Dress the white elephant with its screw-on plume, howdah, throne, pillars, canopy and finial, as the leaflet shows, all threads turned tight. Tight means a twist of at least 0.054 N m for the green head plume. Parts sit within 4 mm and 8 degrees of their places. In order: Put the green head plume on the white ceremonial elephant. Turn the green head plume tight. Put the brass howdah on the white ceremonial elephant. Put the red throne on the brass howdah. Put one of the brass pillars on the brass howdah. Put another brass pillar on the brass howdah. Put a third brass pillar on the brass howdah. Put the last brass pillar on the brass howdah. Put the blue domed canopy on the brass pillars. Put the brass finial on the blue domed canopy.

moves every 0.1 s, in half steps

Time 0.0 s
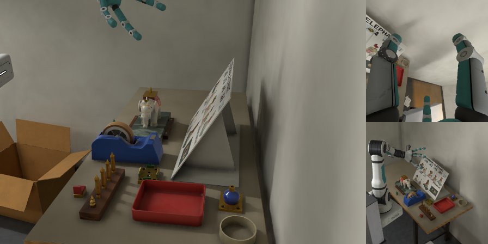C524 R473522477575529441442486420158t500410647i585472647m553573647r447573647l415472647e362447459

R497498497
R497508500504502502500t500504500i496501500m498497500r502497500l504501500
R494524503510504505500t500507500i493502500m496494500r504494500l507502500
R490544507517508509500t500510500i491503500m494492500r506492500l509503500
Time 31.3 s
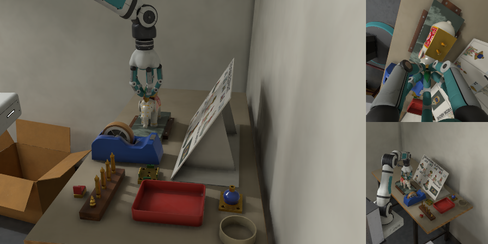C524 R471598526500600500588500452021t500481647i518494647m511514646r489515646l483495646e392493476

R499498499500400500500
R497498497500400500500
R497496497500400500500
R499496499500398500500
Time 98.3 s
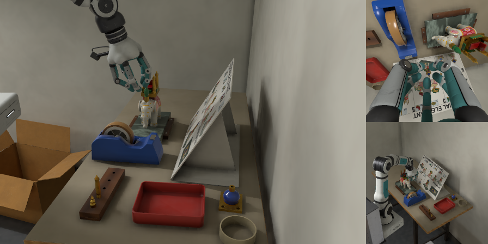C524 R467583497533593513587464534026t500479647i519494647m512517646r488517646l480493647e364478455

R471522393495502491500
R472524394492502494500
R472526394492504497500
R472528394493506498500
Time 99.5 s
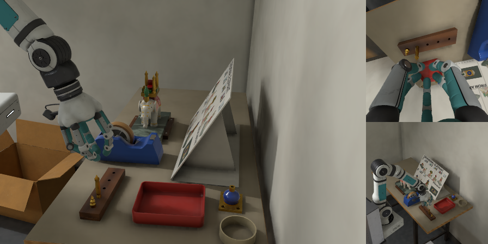C524 R450605431535594494592468523026t500479647i519494647m512517646r488517646l480493647e355476447

R490532457
R495528477499504501500
R497518491
R499508496
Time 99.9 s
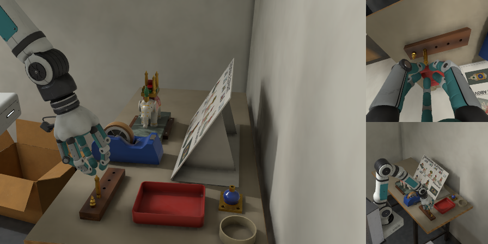C524 R449610426534594493593469521026t500479647i519494647m512517646r488517646l480493647e360477446

hold
R499500499
hold
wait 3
R500500500
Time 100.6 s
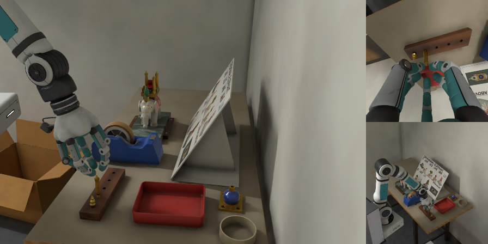C524 R449611426534594493593469521026t500479647i519494647m512517646r488517646l480493647e361477445

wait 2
R500498500
hold
R499500499
R499510499
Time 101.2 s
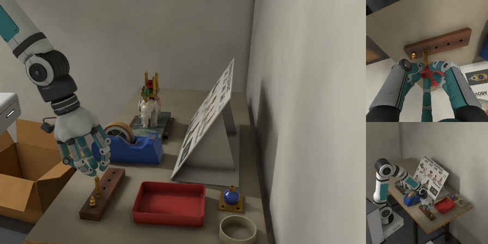C524 R450611426534594493593469521026t500479647i519494647m512517646r488517646l480493647e361477445

R499520499
R501524499
R500526500
R499524499
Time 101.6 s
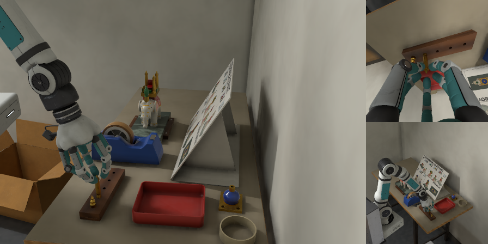C524 R450617427533594493593469521026t500479647i519494647m512517646r488517646l480493647e366478444

R499524499t500502500i498500500m500499500r501499500l502501500
R499518499t500505500i495501500m498496500r503496500l505502500
R499512499t500505500
Rt500505500i495502500m497496500r503496500l505502500
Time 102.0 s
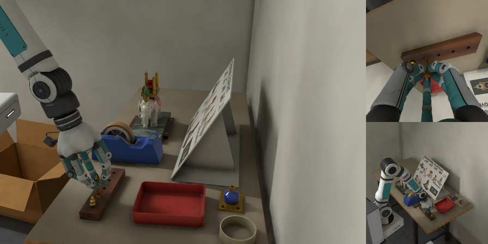C524 R450621426534594493593469521018t500484647i515495647m511514647r490514647l484495647e371479443

Rt500505500i495502500m497496500r503496500l505502500
Rt500505500i495502500m497496500r503496500l505502500
Rt500505500i494502500m497496500r503496500l506502500
Rt500500499i499500499m497495499r500500499l506502499
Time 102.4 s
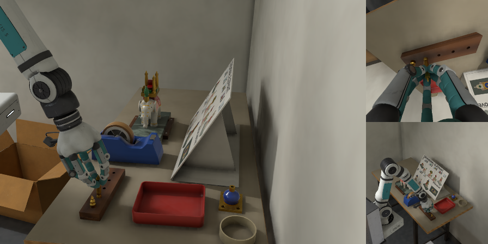C524 R450620426534594493593469521011t500487648i512496648m508511647r492512648l488496648e371479443

Rt500503498i495501497m498497498r503496497l504501498
Rt500507496i490503494m495493495r506491494l509502494
Rt500511495i485505492m492490492r509488492l513504491
Rt500511494i484506490m491488491r509487491l514505490
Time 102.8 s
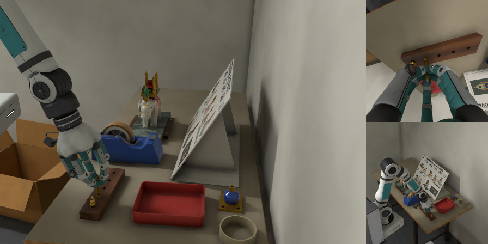C524 R450621426533594493593469521009t500488647i511496647m508510647r492511647l489497647e371479443

R500498500499500499500l514504491
hold
Ri486505491
R499496499
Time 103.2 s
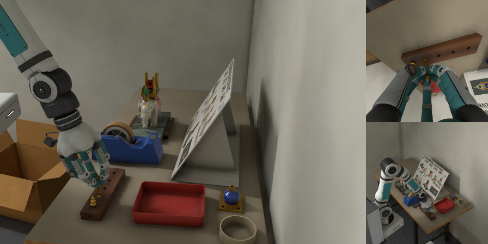C524 R450621426534594492593468521009t500489647i511496647m507510647r492511647l489497647e371479443

R499480499
R499462501
R502446514500496500500
R505438531501490501500
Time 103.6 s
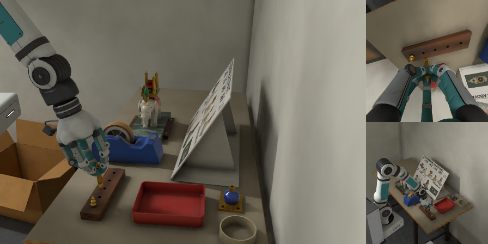C524 R450611429534594493592468523008t500489647i511496647m507510646r492510646l489497647e363477445

R508436555501484501500
R510438575501478501500
R511444585500474503500
R514448588500474503500
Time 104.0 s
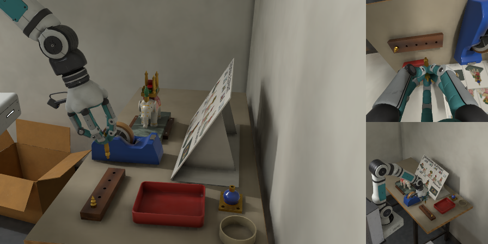C524 R452600443533594497588470536008t500489647i511496647m507510646r492510646l489497647e353476448

R515452592501474501500
R517454594503474503500
R515456595503474503500
R515458595503474503500r508489493
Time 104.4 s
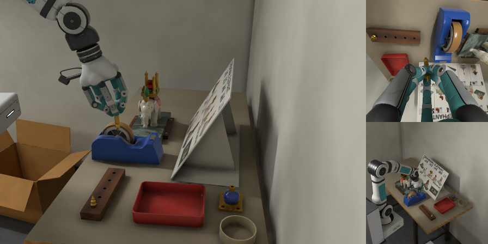C524 R456588467531595505579471555008t500489647i511496647m507510646r493510646l489497647e351476448

R515462595500474503500
R517464597500476503500
R515466598501478504500
R515468598501478504500
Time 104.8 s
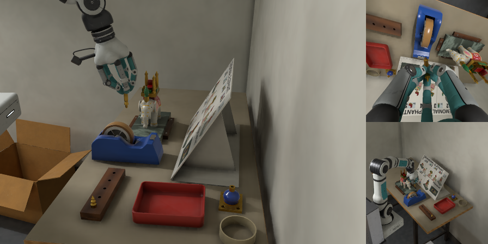C524 R460581489527596509568474568008t500489647i511496647m507510646r493510647l489497647e356476450

R515470601501478501500
R516474602501478501500
R516478602501480501500
R516482602501480501500
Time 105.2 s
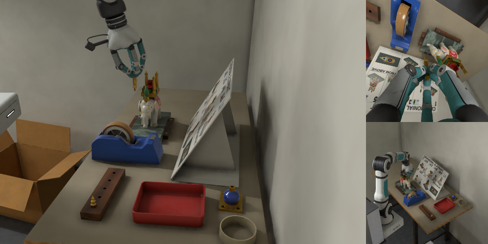C524 R463575513524596513557475578008t500489647i511496647m507510646r493510647l489497647e364478456

R515490601500482503500
R514502597500484503500
R512520580500486500500
R508532555501490499500
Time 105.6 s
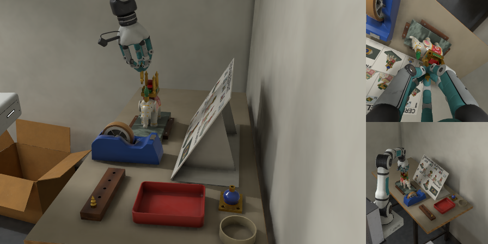C524 R467578533521597514548477585008t500489647i511496647m507510646r493510647l489497647e375482466

R503534530
R500530508
R499520499
R497508497
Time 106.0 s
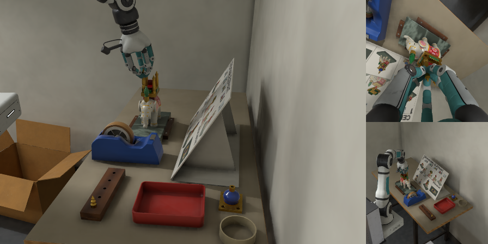C524 R467584536521597515547476585008t500489647i511496647m507510646r493510647l489497647e378484470

R497500497
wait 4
R497496497
Rl515503491
hold
hold
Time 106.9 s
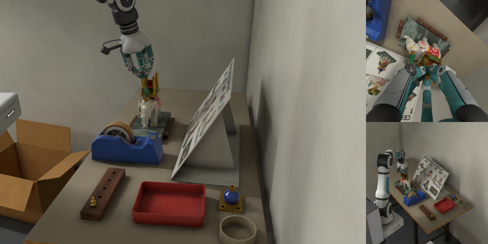C524 R467584535521596515547476585008t500489647i511496647m507510646r493510647l489497647e378484469

R497500497503500500500
R497504494504500499500
R497508494506500497500
R497508497
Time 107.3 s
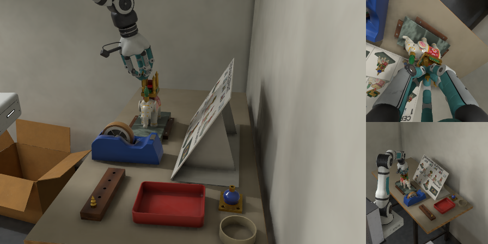C524 R467586535522596518547473584008t500489647i511496647m507510646r493510647l489497647e378484469

R499506499
R497506497
R497506497
R497506497
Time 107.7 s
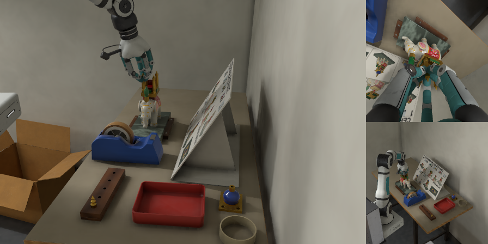C524 R467588535522596518547473584008t500489647i511496647m507510646r493510647l489497647e378484469

R499506499
R499506499
R499504499
hold
hold
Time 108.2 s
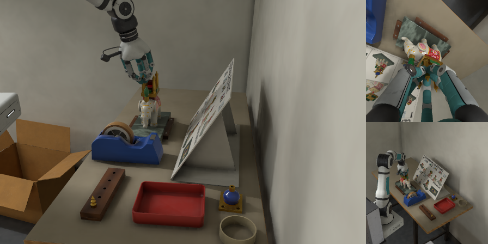C524 R467589535522596518547473584008t500489647i511496647m507510646r493510647l489497647e379484469

Rt500505497i492503495m495493495r504494496l508501495
Rt500501500i499500500m499499500r500499500l501500500
R497498497t500499500i501500500m500501500r500501500l499500500
Rm500501500r500501500
R499498499t500499499i501500499m500500499r500500499l500500499
Rm501501499r499500499l499499499
Rt500495500i504498500m503503500r497503500l496498500
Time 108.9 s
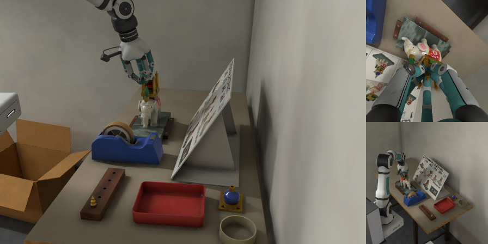C524 R467589535522596518547473584012t500487646i513496647m509512647r491512647l487496647e379484469

Rt500494500i506498500m504506500r496505500l493498500
Rm503504500r498504500l495498500
Ri503499500m501502500r499502500
R497494497t500498500i502499500
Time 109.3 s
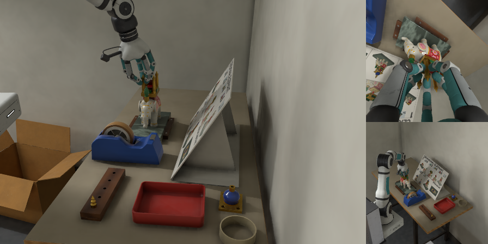C524 R467589535522596518547473584023t500481646i518494647m512516646r488516647l482494646e379484469

R497480497t500495500i504499500m502503500r498503500l496499500
R497464494t500492500i507498500m504506500r496506500l493498500
R491458476500502500500t500490500i510497500m506508500r494508500l490497500
R482464454500504500500t500490500i511496500m507509500r493509500l489496500
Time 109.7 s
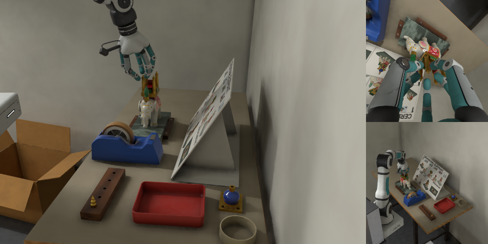C524 R466583533523596518547473584037t500473646i525492647m515521646r485521646l476492646e376482467

R473472430501508499500
R466480411501512499500
R464486400503514497500
R464492397503516497500
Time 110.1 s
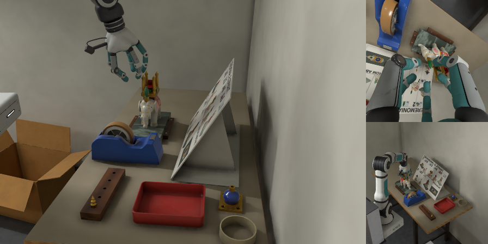C524 R460578515526595518553470579052t500466646i532489647m520527646r480527646l468489646e363478456

R467496397504518496500
R469498397504518493500
R472500397504520493500
R475502397503522494500
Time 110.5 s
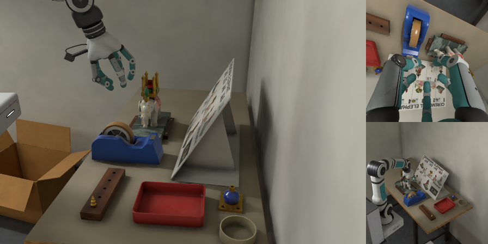C524 R453578492533593518563464569052t500466646i532489647m520527646r480527646l468489646e347476447

R482504396503524494500
R491506396503526492500
R501510398502526493500
R510512400502528496500
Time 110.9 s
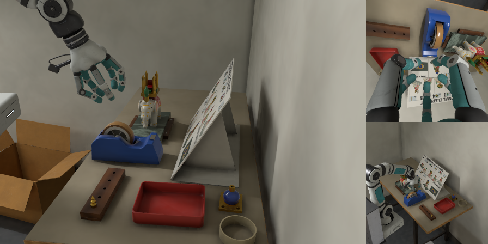C524 R451580470540590514572459555052t500466646i533489647m520527646r480527646l468489646e336477446

R527514403501528499500
R543518408501526501500
R559520414500522503500
R573522423500520506500
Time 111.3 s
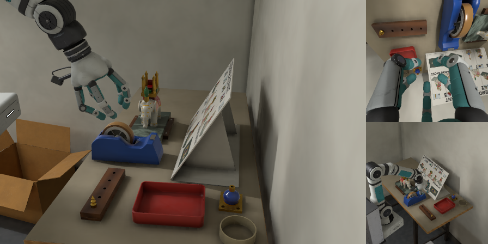C524 R459583449542590508582458540052t500466646i533489647m520527646r480527646l468489646e345476448

R584524438501516510500
R594524448501510513500
R599526457501506513500
R599526465502506514500
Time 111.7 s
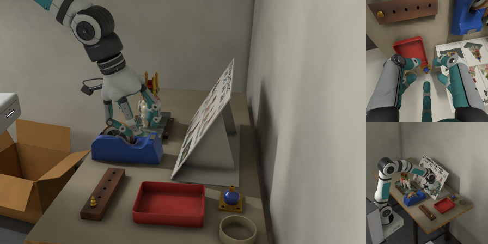C524 R477588438535593506588465532052t500466646i533489647m520527646r480527646l468489646e371479445

R600526472501504516500
R600528478501502516500
R600530481504500516500
R598532482505500514500
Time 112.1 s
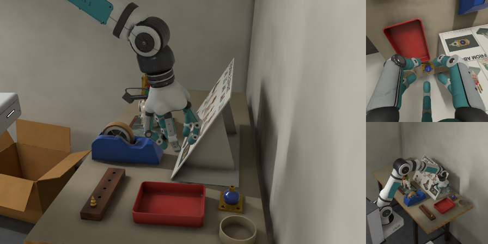C524 R502596432521597507593478530052t500466646i533489647m520527646r480527646l468489646e397491441

R597536486504500513500
R594538489501500510500
R587542490501498507500
R580546491503498506500
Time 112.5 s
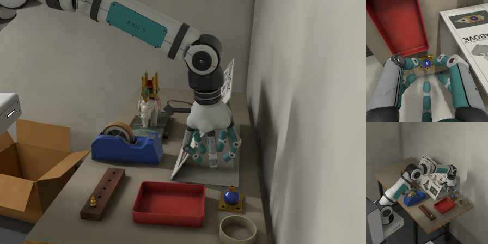C524 R522605429511599509594487530052t500466646i533489647m520527646r480527646l468489646e419512438

R565550494501500504500
R548552496501500501500
R528544498
R511536498501500499500
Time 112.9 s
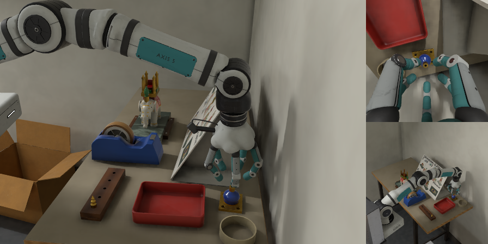C524 R533616429508599511595489530052t500466646i533489647m520527646r480527646l468489646e430531436

R501522499
R499512499
hold
hold
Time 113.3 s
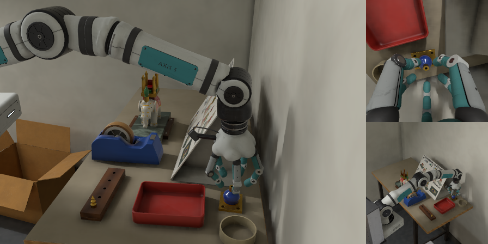C524 R534620428508599511595489530052t500466646i533489647m520527646r480527646l468489646e431533436

hold
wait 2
R499498501
hold
hold
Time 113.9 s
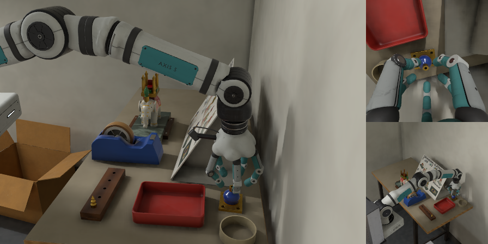C524 R534620429508599511595489530052t500466646i533489647m520527646r480527646l468489646e431533436

R497510500
R496524501
R496530501
R497530500
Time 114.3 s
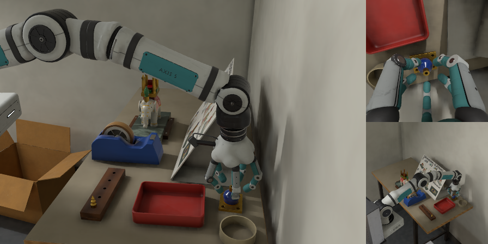C524 R534626429508599511595489530052t500466646i533489647m520527646r480527646l468489646e432535436

R497532500
R497528500t500501500i498501500m499499500r501499500l501501500
R497520500t500505500i495502500m497497500r503496500l504502500
R499514499t500508500i492503500m495494500r505493500l507503500
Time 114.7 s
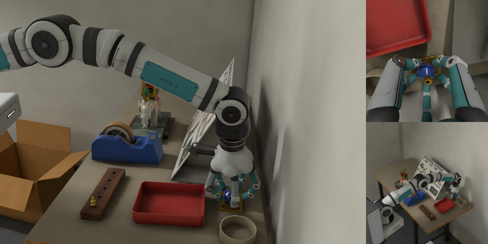C524 R534632429508599511595489530047t500469646i530490647m519526646r481525647l470490646e433538436

Rt500510500i490503500m494492500r506492500l510503500
Rt500508500i489504500m493491500r507491500l511503500
Rt500502499i497501498m499498499r502497498l502500499
Rt500507496i489503494m495492495r507491494l509503495
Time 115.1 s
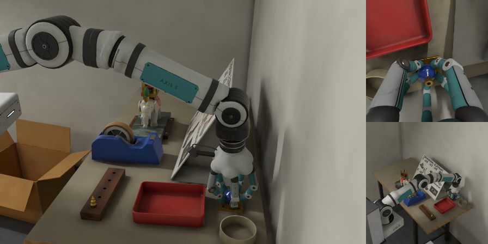C524 R534632429508599511595489530038t500473647i526492648m516522647r484522648l474492647e433538436

Rt500513493i482506489m490486490r511485489l516505490
Rt500514493i480506489m489485490r512483489l518506490
hold
R497496500m490486491r511484490
Rl517505491
hold
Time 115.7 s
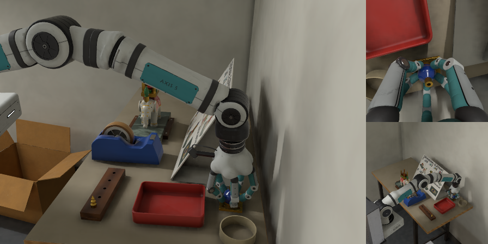C524 R534632429508599511595489530036t500474646i525492647m515521646r485521646l475492646e433538436

R497494500
R497476500499502501500
R494454500
R484428501500504500500
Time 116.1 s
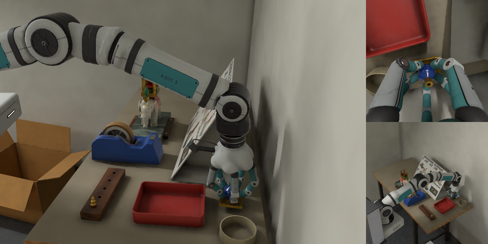C524 R534628429508599510595490529036t500474646i525492647m515521646r485521646l475492646e432536436

R470410503
R454404507500506500500
R443408509500508500500
R433412511501506501500
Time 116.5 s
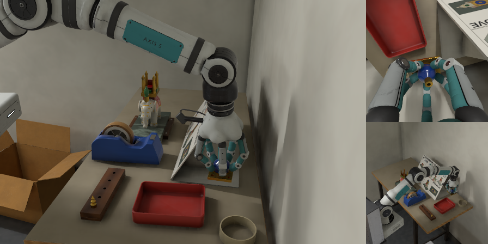C524 R525608430509599510596489525036t500474646i525492647m515521646r485521646l475492646e422516438

R426416512501508501500
R419422513499508501500
R415426514499508501500
R415432517501508501500
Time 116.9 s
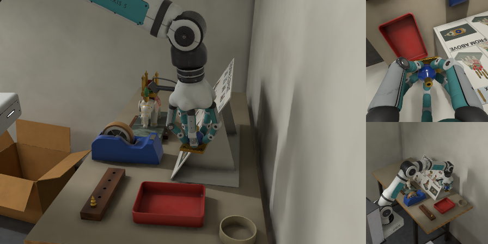C524 R507591433510599509598489519036t500474646i524492647m515521646r485521646l475492646e405497440

R413434518501508501500
R410436521500508503500
R409438525500508503500
R409442528500506503500m491486492
